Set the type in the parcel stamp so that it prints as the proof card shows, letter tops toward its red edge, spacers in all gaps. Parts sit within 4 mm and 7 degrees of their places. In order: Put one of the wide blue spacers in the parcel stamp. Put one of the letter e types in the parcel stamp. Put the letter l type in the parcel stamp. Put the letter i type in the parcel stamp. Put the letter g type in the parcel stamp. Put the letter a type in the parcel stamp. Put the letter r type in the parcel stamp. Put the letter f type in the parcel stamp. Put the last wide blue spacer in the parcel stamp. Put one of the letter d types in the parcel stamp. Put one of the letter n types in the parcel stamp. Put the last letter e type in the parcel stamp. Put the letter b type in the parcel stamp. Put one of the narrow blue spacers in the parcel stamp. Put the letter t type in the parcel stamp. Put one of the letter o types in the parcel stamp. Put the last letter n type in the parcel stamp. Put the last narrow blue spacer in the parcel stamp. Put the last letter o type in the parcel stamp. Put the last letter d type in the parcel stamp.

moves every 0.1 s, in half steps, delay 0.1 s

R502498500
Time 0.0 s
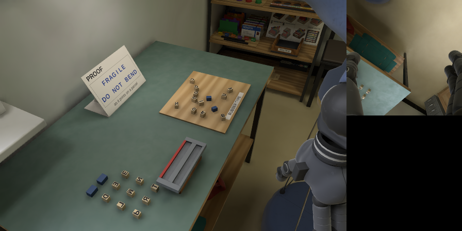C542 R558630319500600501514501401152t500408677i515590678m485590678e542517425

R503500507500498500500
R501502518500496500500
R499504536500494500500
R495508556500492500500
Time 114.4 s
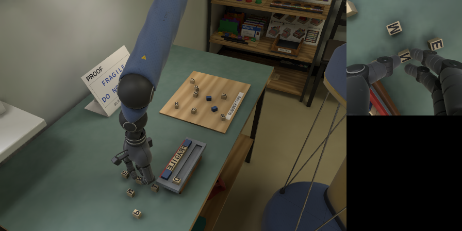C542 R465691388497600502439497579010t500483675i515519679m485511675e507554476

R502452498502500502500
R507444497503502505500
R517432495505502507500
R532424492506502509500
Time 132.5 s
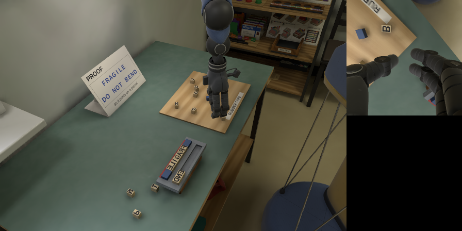C542 R534675453502600496507496400020t500478676i515520678m485520678e532549556

R527522550502554500500e533522551
R524526543502536500500
R519526530502518500500
R511522516
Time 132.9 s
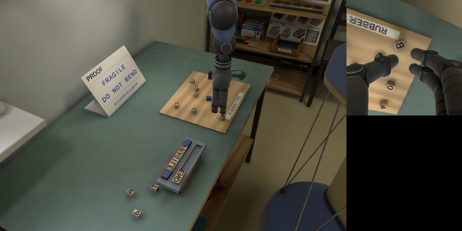C542 R538680462500600497478497402020t500478676i515520678m485520678e537552563

R507516507
R502510502
hold
R502498498
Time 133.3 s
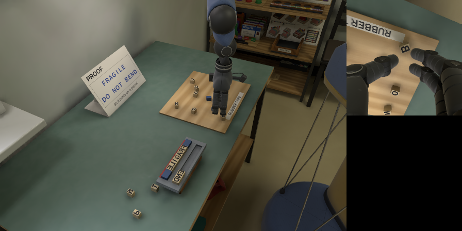C542 R539683464501600497478497403020t500478676i515520678m485520678e538556565

hold
hold
R507510495500496500500t500498500i500502500m500503500
R514524492500494500500
R511528494t500498500i500502500
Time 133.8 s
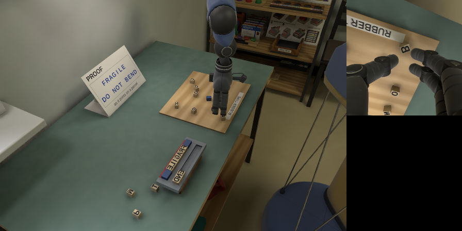C542 R539684464501600497479497402020t500478676i515521678m485521678e538556565

R504524499
R502516500
R502510498
R502504498
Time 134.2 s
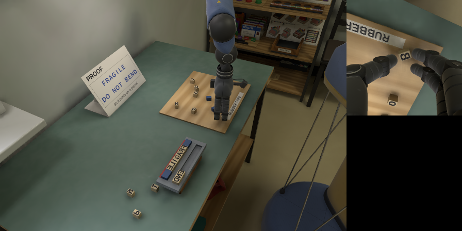C542 R540690463501600497480497402024t500476676i515523678m485523678e536560564

hold
hold
hold
Rt500505500i500495500m500495500
hold
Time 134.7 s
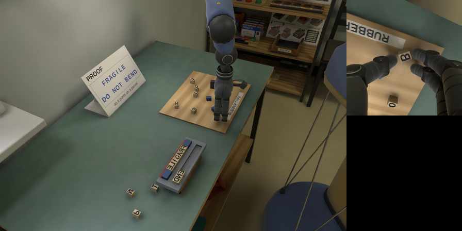C542 R540691463501600497480497402024t500476676i515523678m485523678e536561564

Ri500495500m500495500
Rt500500501i500499500m500499500
Rt500504498i500496498m500498499
Rt500509496i500493497m500495498
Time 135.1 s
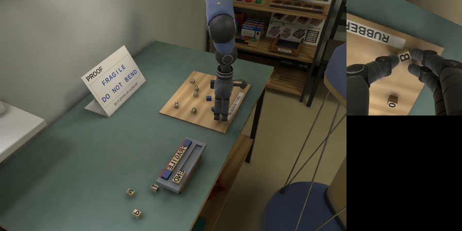C542 R540691463501600497480497402016t500480677i515519678m485518678e536561564

Rt500512495i500491496m500493497
Rt500509497i500490497
R502494498t500508497i500489496m500496499e505494507
R502488498i500488496e506490509
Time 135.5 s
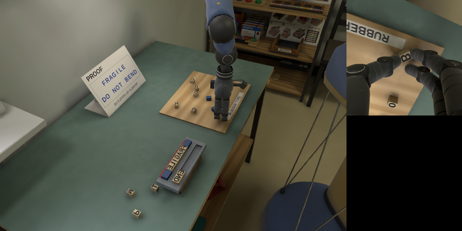C542 R540691463501600497480497402010t500483675i515520678m485511675e536561564

R502476498e508486510
R502466498i500487496e510484510
R501462496500492500500e510480510
R501466496500476500500e510480512
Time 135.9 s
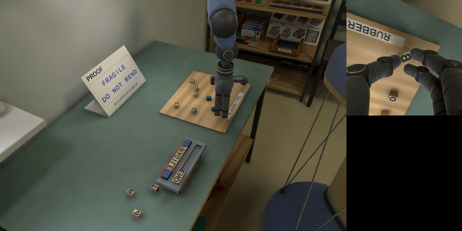C542 R540686463501600497481497402009t500483675i515520678m485510675e537558564

R496466489498458500500e507480503
R492462480498440498500e501478496
R486460467498424498500e489476482
R480462455496414497500e482472468
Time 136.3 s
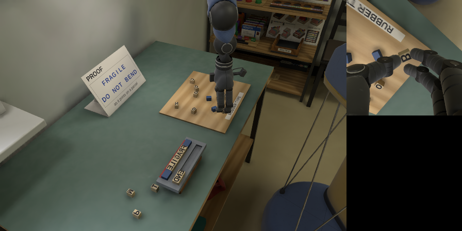C542 R538677459503600496524495403009t500483675i515520678m485510675e537551562

R476470446497408495500e471474452
R472476444499406496500e463476438
R472480442499406496500e461476429
R472486442501406496500e458478421
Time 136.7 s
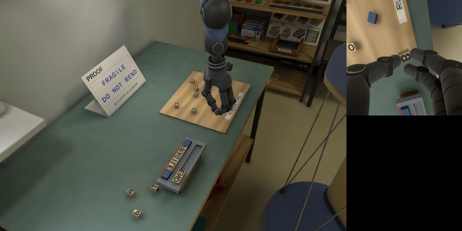C542 R533673449509600498574492434009t500483675i515520678m485510675e531546553

R473488440501406496500e458476411
R475490440501408496500e461478405
R473492440503406496500e463474403
R473494440502406498500e469474398
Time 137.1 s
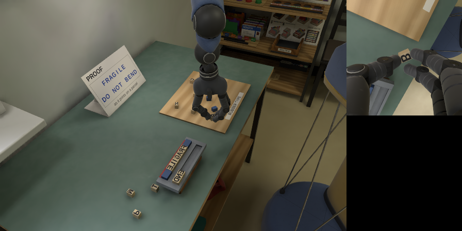C542 R526671436512599507599488505009t500483675i515520678m485510675e520539528

R473494438502406498500e473474395
R475496438504406499500e477472396
R475498440504406499500e483472395
R475498440506406499500e487476398
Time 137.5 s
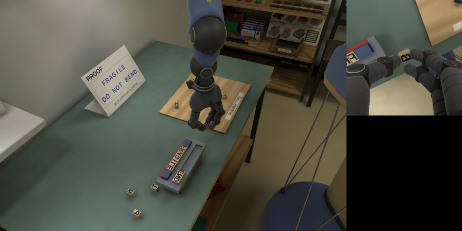C542 R520671423506599515573485567009t500483675i515520678m485510675e515532505

R475496438506406501500e492476403
R475496440506406503500e497478412
R476498443504406503500e502476423
R474498442504406503500
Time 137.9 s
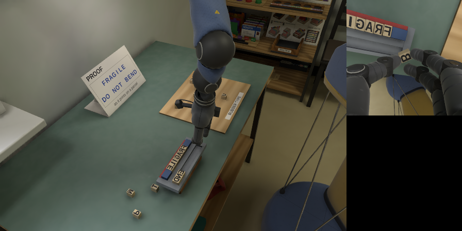C542 R514671411494598519513481597009t500483675i515520678m485510675e514527485

R475496440504410503500
R477496441503418505500
R476498445503432505500t500507498i500486495
R476500446501448504500e502496466
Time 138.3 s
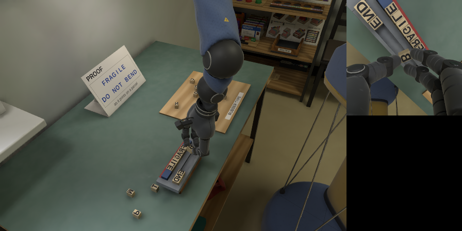C542 R509670400483597515460479589009t500483675i515520678m485510675e515524476

R479502451500468502500e501500472
R485504462500486502500
R489508473
R495508485
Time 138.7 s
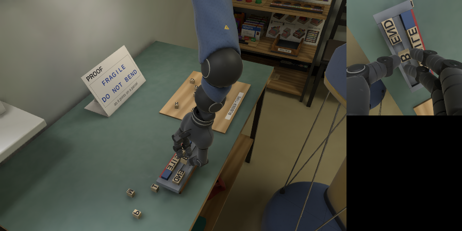C542 R504672390479597512443478579009t500483676i515519678m485510675e515524467

R499506494
hold
R502498498498500500500
hold
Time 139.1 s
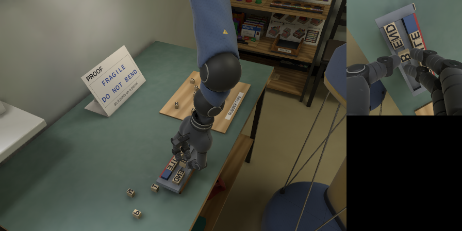C542 R503673389479597512443478579009t500483676i515519678m485510675e515525466

hold
R503508496
R503518496500502498500
R503520496
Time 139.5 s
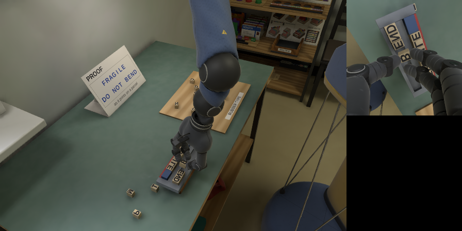C542 R503675389480597511444479580009t500483676i515519678m485510675e514527466

R503514496
R503508496
R505508497
R505508497
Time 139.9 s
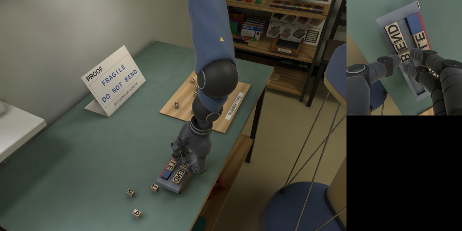C542 R503678389480597512444479580009t500483676i515519678m485510675e514529465

R505506497
R502502498498500498500
R498500498497500495500
R498498498495500493500
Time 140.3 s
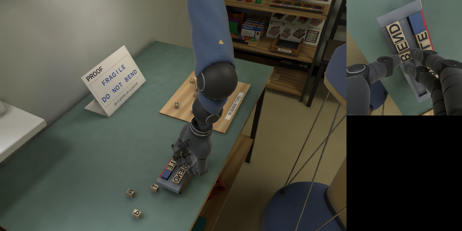C542 R504679389481598511444480580009t500483676i515519678m485510675e513530466

R498498498496500491500
R498498498
R500498498
hold
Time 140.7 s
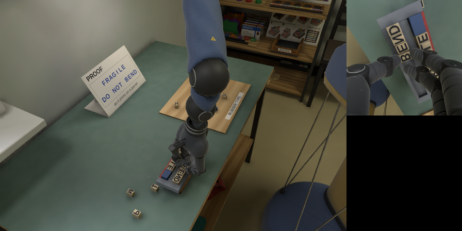C542 R503679388486599508443485581009t500483676i515519678m485510675e513531470

hold
Rt500504499i500493498
Rt500501500i500499500
Rt500498500i500501500m500502500
Rt500497500i500502500m500503500
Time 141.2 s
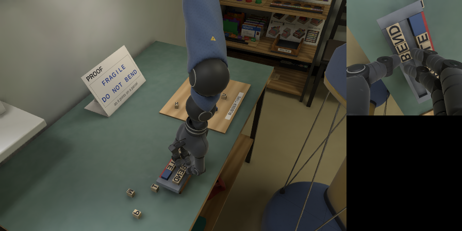C542 R503679388486599508443485581011t500482676i515520679m485510675e513531470

hold
hold
R502496498
R502490498
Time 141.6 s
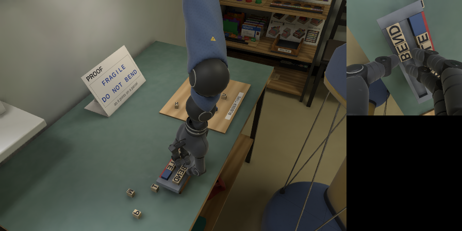C542 R503679388486599508443485581015t500479676i515522679m485513675e513531470

R502478498
R502466498i500499499m500503501
R504464509500498500500t500499500m500505502
R511472529m500506502
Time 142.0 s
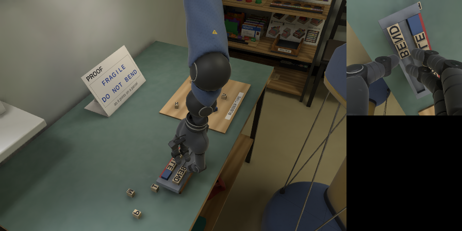C542 R503674388486599508443485580016t500479676i515521678m485514676e513528471

R517482552498494498500m500505502e506480556
R522492576498492498500
R526496597499490496500
R532498610499488496500
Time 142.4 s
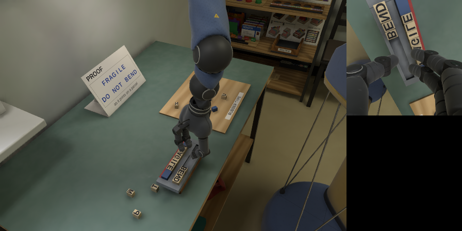C542 R507672401486599507439486578019t500479676i515521678m485519678e515524482

R534498619499488496500m500501500
R534498619499488496500e525496625
R534498619499488496500e532498622
R535496617501488496500e537500627
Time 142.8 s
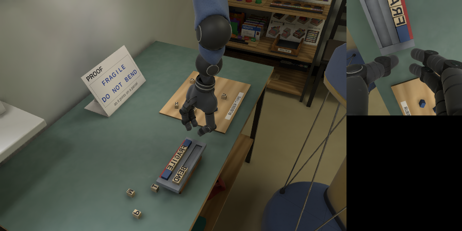C542 R513672427488599504431489572019t500479676i515521678m485520678e519522508

R534498619501488496500e544506631
R534500619501486494500e552508632
R534500619499486494500e562512634
R534502619501488496500
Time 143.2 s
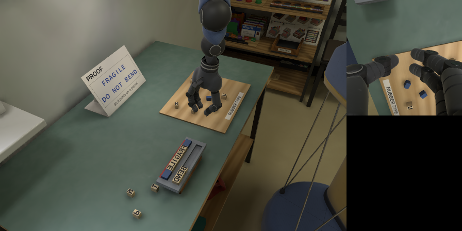C542 R521672453491600502424492565020t500479676i515521678m485520678e529522536

R534506619501488496500
R534510619501488496500e585532630
R531514614501488496500e589534621
R530522608501490496500e587542608
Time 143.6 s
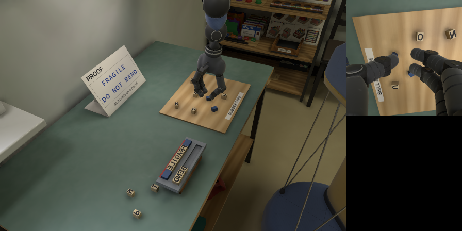C542 R528674479494600500418495558020t500479676i515521678m485520678e545527564

R526530588503492496500e574560594
R520536567502494498500e560582579
R513536541502496498500e540580557
R506526520e521556530
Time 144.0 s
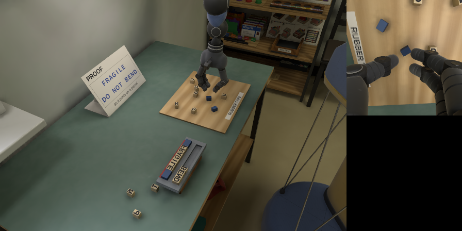C542 R533681496496600499415497553020t500479676i515521678m485520678e562540585

R503516505e507532516
hold
hold
hold
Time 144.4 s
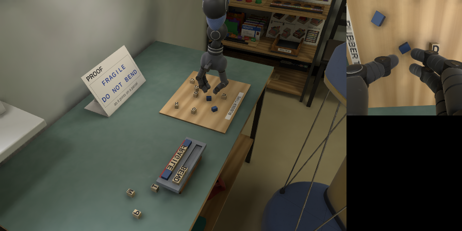C542 R533684498497600500415497552020t500479676i515521678m485520678e564547589

R497510495t500497500i500502500m500502500e499524504
R494522491500498500500e494540501
R495528493m500502500e495542503
R499522496e501536506
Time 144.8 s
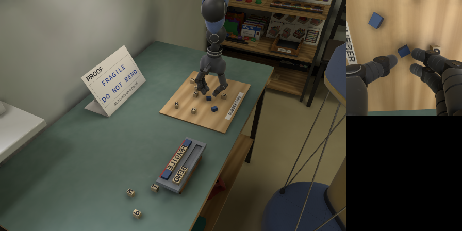C542 R532688497497600500414497552024t500476676i515522678m485522678e563551588

R502516498e506532509
R502510498e508528510
R502504498e507516507
Re505506505
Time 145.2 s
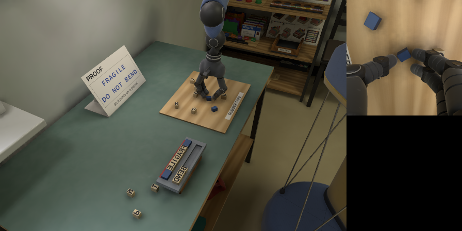C542 R532691497497600500414497552024t500476676i515522678m485523678e562557589

hold
hold
Rt500503500i500496500m500496500
Rt500504500i500495500m500495500
Rt500504500m500495500
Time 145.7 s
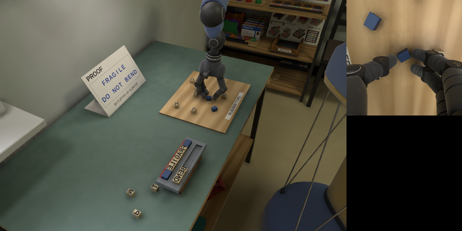C542 R532691497497600500414497552023t500476676i515522678m485522678e562557589

Rt500504500i500495500m500495500
Rt500503499i500497499m500498499
Rt500507497i500494497m500496498
R502496498t500510496i500491496m500494497
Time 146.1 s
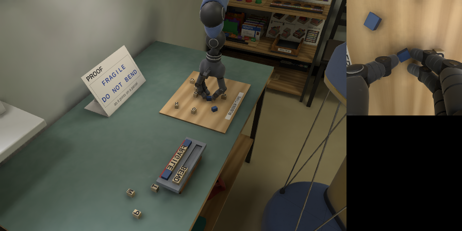C542 R532691497497600500414497552015t500479676i515519678m485516677e562557589

R502490498e511512508
R502482498t500509497i500489497m500496499e514514511
R502472498e519516516
R500460498i500488496
